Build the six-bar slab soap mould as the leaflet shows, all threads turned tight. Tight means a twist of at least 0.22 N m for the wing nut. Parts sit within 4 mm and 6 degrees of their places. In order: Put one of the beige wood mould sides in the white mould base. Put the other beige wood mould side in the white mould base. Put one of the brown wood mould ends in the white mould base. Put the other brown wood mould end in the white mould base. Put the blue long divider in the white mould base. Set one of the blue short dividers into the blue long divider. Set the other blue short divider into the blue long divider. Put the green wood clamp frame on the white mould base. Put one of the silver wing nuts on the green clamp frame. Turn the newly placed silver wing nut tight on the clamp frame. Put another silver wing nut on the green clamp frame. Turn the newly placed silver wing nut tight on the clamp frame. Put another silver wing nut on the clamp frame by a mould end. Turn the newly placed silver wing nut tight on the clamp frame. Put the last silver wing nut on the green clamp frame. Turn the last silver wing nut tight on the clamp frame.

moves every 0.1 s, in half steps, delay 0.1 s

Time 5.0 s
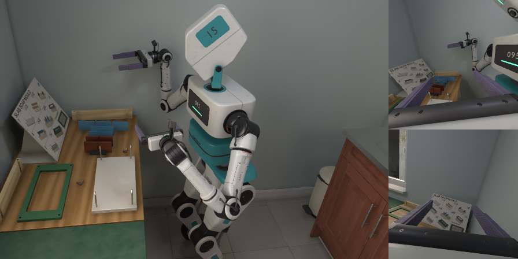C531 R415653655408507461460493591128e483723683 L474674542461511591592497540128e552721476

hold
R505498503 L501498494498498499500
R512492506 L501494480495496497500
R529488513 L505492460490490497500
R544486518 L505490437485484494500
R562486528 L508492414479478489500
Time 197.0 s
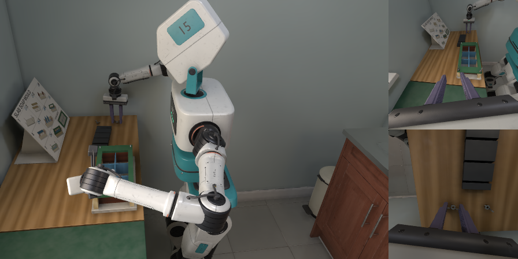C531 R410748664500600500400500501035e482660670 L431681455469564570592501540044e526651401

R510432476500496500500
R516426461500494500500
R521428446499494497500
R526434432499494497500
R530444421499494497500
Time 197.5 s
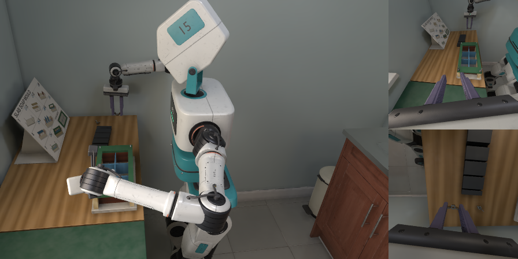C531 R413729655500600501400500498035e486657672 L431681455469564570592501540044e526651401

R533454414498492499500
R536462408498492499500
R537470407498492499500
R536476404499492497500e475494492 Le499500502
R537482402499492497500e464494491
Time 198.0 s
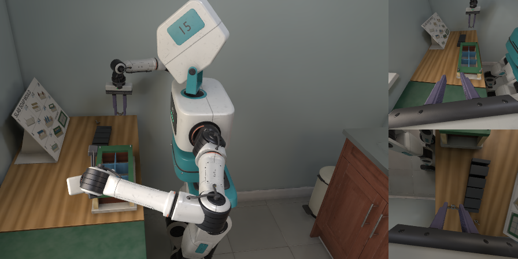C531 R422717632500600501400500491035e486656672 L431681455469564570592500540044e526651401

R537486402498492499500e459496488
R539490403498492499500e453498482
R539492403498492499500e446496474 Le499498502
R540496401498492499500e439496466
R538500400498492499500
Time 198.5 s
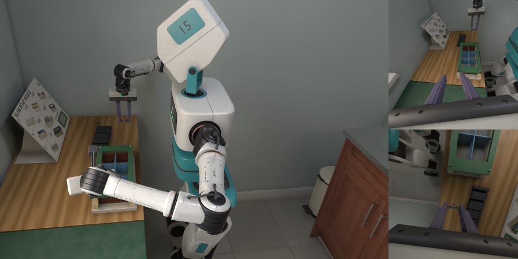C531 R433713606500600501401500483035e474655667 L431681455469564570592500540044e526651401

R535506406498492499500
R533512414498494499500
R530518428498494499500
R521520446
R513520466498498499500
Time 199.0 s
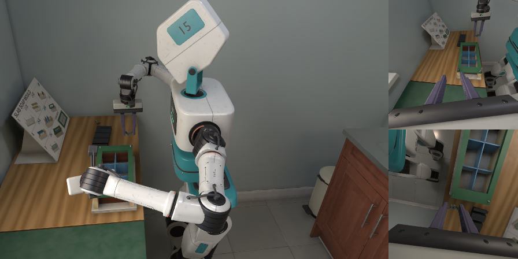C531 R442715582500600501403500477035e456656654 L431681455469564570592501540044e526651401

R506518483498498499500
R503514495
hold
R499502502
hold
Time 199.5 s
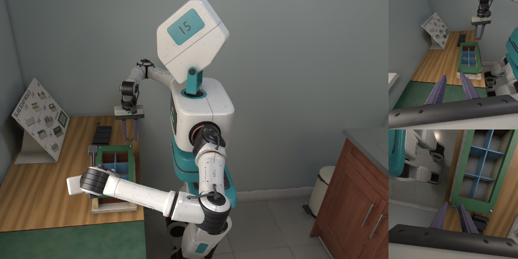C531 R444719577501600500403501476035e452658651 L431681455469564570592501540044e526651401

hold
hold
R500504500
R500508500
R501510498
R499510497
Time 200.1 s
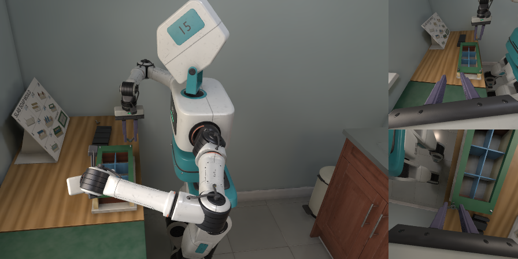C531 R444720577501600500403501476035e453658651 L431681455469564570592500540044e526651401

R498512499499498502500e502500501
R500512500e502496501
R500510500
R500510500
R500510500
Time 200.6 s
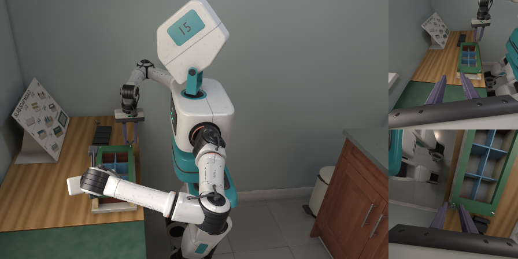C531 R444723577500600500403500475035e453658651 L431681455469564570592501540044e526652401

R500512500
R500512500
R500512500
R500510500
R500500500
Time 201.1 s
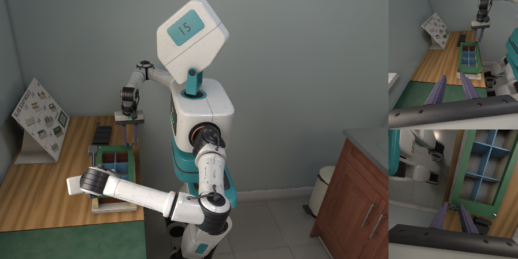C531 R444726577500600500403500475035e453660651 L431681455469564570592501540044e526652401

hold
hold
hold
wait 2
R499500502500542500500
R499500502500584500500
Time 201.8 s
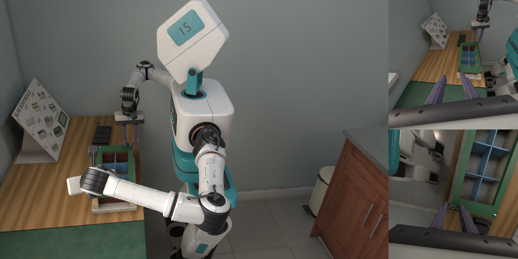C531 R444726577500600500403500475035e453660651 L431681455469564570592500540044e526652401

R501500503500602500500
R502500501500604500500
R502500501500602500500e500500500
R502500501500592500500
R502500501501566498500
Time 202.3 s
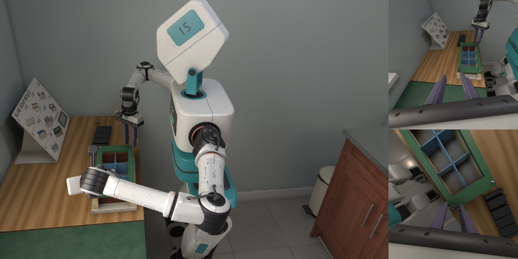C531 R444726577500600500419500559035e453661651 L431681455469564570592501540044e526652401

R502500501501538498513
R502500501500518500500
hold
hold
R502500501500498500500
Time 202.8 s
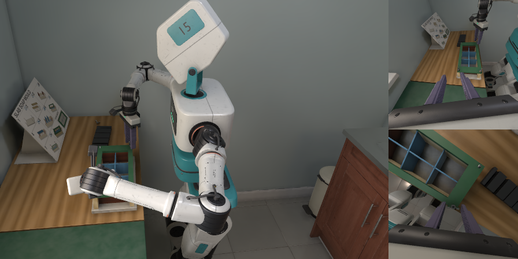C531 R444726577500600500445500583048e453661651 L431681455469564570592501540044e526652401

R514500512500490500500
R525498522500482500500
R510498528500480500500
R488500528500480500500
R477500506501480498500
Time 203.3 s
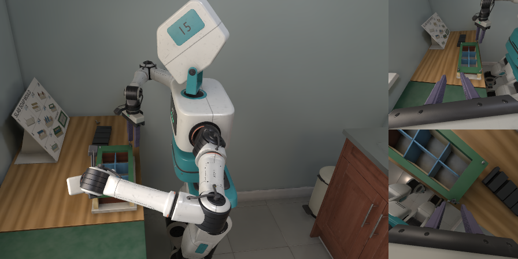C531 R447726581500600500436500577048e457660655 L431681455469564570592501540044e526652401

R476500481501478498500
R476500467502478501500e465492468
R474500467499480502500e469492468
R469498473499480502500e477502475
R468500483500480500500e484504483
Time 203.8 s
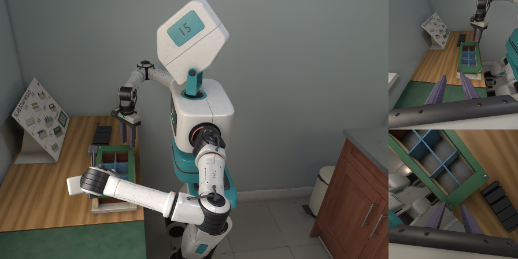C531 R441726577500600501422500563048e452660651 L431681455469564570592500540044e526652401

R468502497500480500500e493500492
R467500508499480502500
R473500518499480502500
R484500526500480500500
R497500528500480500500
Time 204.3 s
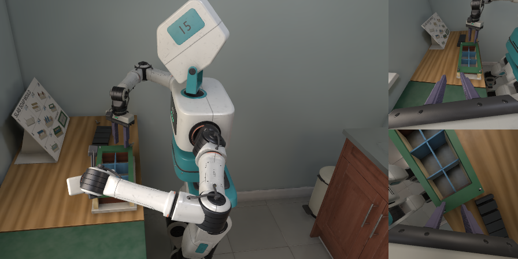C531 R433726576500600500411500546049e451660649 L431681455469564570592500540044e526651401

R508500529500480500500
R512500529502480501500
R515500528502480501500
R521500515500480500500
R529500501500480500500
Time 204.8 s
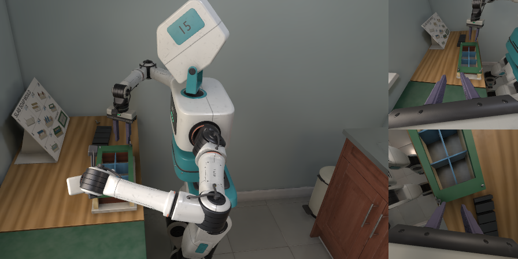C531 R434726584500600501404500529048e457659655 L431681455469564570592500540044e526651401

R532500490500478500500
R532500483501478498500
R523500473501478498500
R509500464501480498500
R503500459499480497500
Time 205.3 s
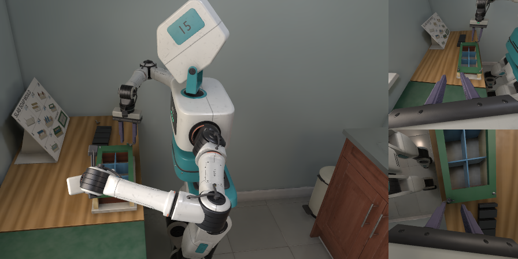C531 R441726581499600501400499509048e456660654 L431681455469564570592501540044e526651401

R500500457498480499500
R492500460497480501500
R485500468500480500500
R476500476500480500500e481496476
R469500486500480500500e489494487
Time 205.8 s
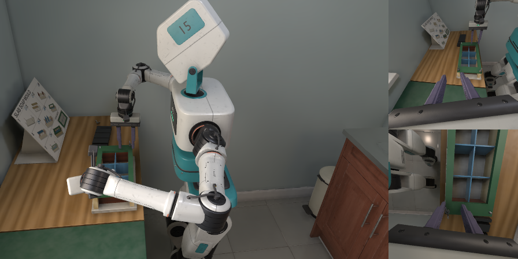C531 R440726571500600501401500490048e448661645 L431681455469564570592501540044e526651401

R469500500499480502500e498494499
R474500511499480502500
R480500521500480500500
R486498527500480500500
R491500531499480502500
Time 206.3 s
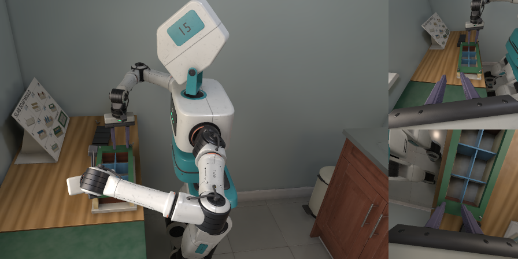C531 R433726571501600500404501471049e447660645 L431681455469564570592501540044e526652401

R495500531500478500500
R510500525500478500500
R520500517502482501500
R517500511502488501500
hold
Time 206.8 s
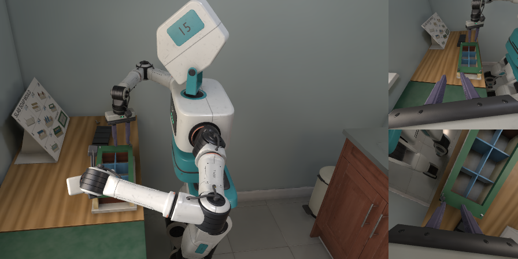C531 R434726578499600500412499453047e452659651 L431681455469564570592500540044e526652401

hold
hold
R515502501501492498500
R530502499501484498500
R535502489500480500500
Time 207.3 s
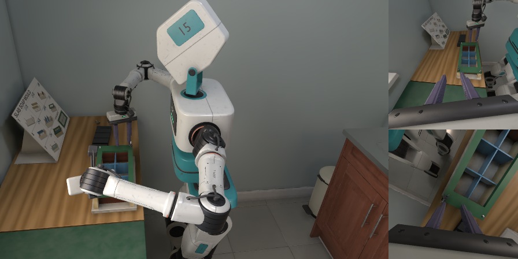C531 R435726579499600500413500451047e453659651 L431681455469564570592500540044e526652401

R530500477500478500500
R529500470501478498500
R526500466499480497500
R517500466500480500500
R507500465500480500500
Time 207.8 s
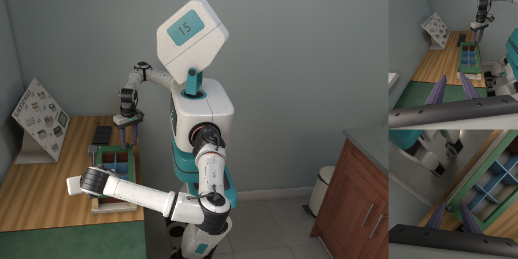C531 R444726573500600501425500433048e449660647 L431681455469564570592500540044e526652401

R492500467500480500500
R483500471498480499500
R476500481497480501500
R471500494499480502500
R471500508500480500500
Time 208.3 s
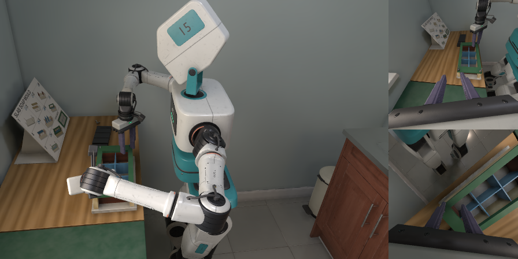C531 R442726565500600501440500420048e444661640 L431681455469564570592501540044e526652401

R473500513500478500500
R473498518499480502500
R477500522499480502500
R493500526500480500500
R508500529502478501500
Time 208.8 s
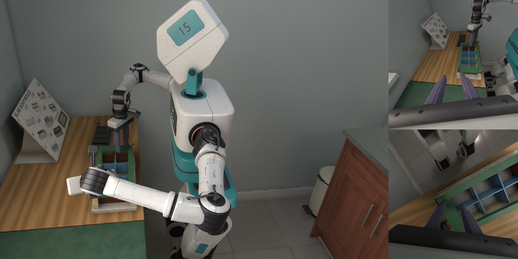C531 R435726569500600500456500410048e446660643 L431681455469564570592501540044e526652401

R518500527502478501500e518490523
R526500524501480498500
R534500513501480498500
R539500498500480500500
R542502492500480500500
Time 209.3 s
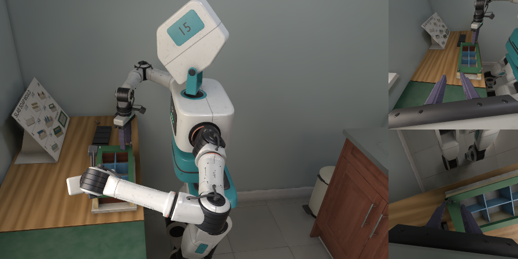C531 R440726575500600500475500403048e451659649 L431681455469564570592500540044e526652401

R543502491501480498500
R535500484501480498500
R524500476501480498500
R514500469500480500500
R506500467500480500500
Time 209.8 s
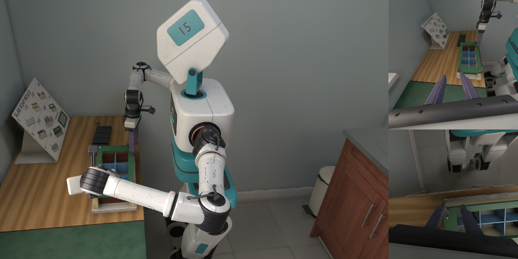C531 R449726571500600501494501400049e448660646 L431681455469564570592500540044e526652401

R492500471498478499500
R481500481498478499500
R472500490500480500500
R469500495500480500500
R467498499499480502500
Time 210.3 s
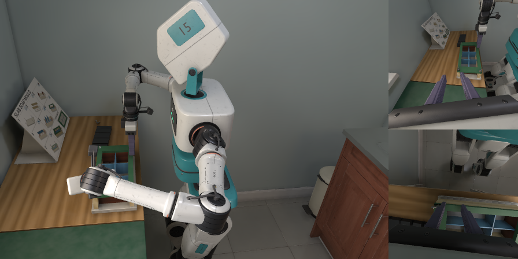C531 R447727565501600501514500401048e444660640 L431681455469564570592501540044e526652401

R470500505499480502500
R480500517500480500500
R488500528502480501500
R497500532501480503500
R505500534501480503500
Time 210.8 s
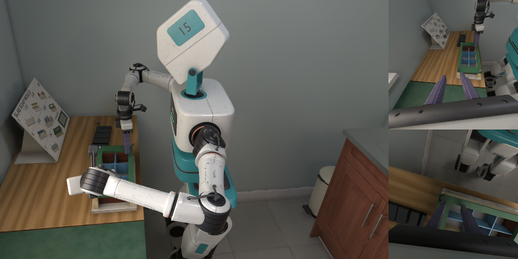C531 R441726568501600500532500405047e446660643 L431681455469564570592501540044e526652401

R518500530500488500500
R528500524501488498500
R518502523503458499500e515492519
R502504521502428501500
R495502513500446500500
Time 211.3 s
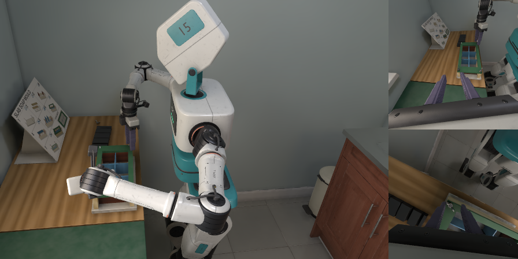C531 R445727575500600500553500415048e451659650 L431681455469564570592500540044e526652401

R499502506501480498500
R500500500
R501500498500500500500
R500500500500500500460
R500500500500500500460
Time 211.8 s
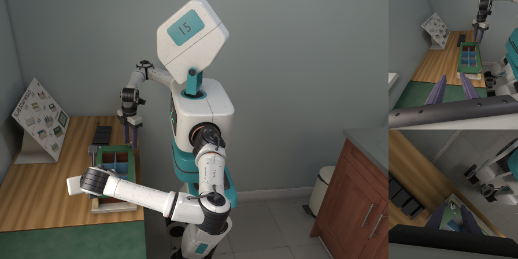C531 R444727577500600500572500431048e453659651 L431681455469564570592500540044e526652401

R500500500500500500460
R500500500500500500460
R500500500500500500477
hold
R500500500500508500500
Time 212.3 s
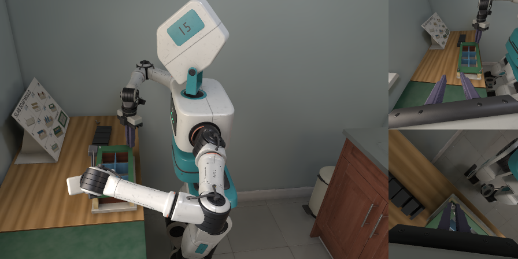C531 R444727577500600500572500431013e453659651 L431681455469564570592501540044e526652401

R500500500500542500500
R500500500500580500500
R500500500500598500500
R500500500500600500500e500500500
R500500500500600500500
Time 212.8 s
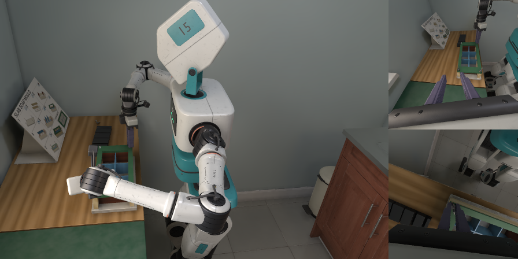C531 R444727577500600500530500405013e453660651 L431681455469564570592501540044e526652401

R500500500500600500500
R500500500500602500500e500500500
R500500500500602500500
R500500500500602500500
R500500500500596500500
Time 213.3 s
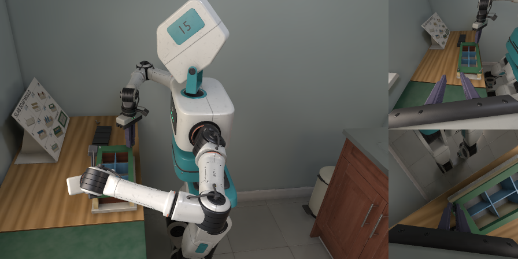C531 R444727577500600500448500414013e453660651 L431681455469564570592500540044e526651401

R500500500500562500500
hold
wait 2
R500500500500504500530
hold
hold
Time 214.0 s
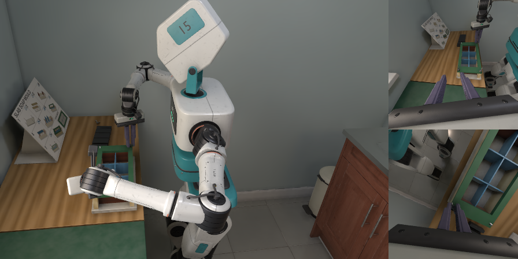C531 R444727577500600500412500453014e453661651 L431681455469564570592500540044e526651401

hold
hold
hold
hold
hold
R500492500
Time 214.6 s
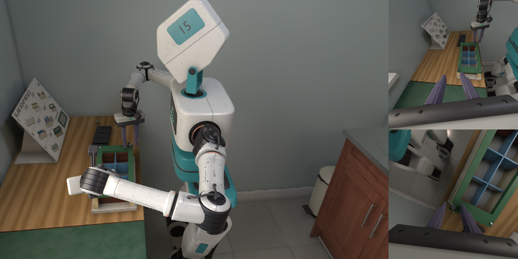C531 R444727577500600500411500454044e453661651 L431681455469564570592501540044e526651401

R500480500e498486499
R500462500e496474498
R499446502502500501508
R496430507502502501500
R487424516500506500500
